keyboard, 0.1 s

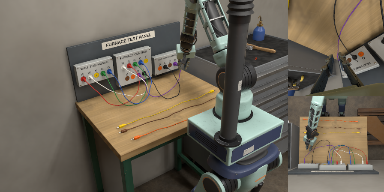R 185 665 1544, -2 82 57, -100 -1 -3, 21. Base. Camera 785, -3 48 88, 100 6 0

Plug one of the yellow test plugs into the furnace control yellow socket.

> d9 f1 s8 e4
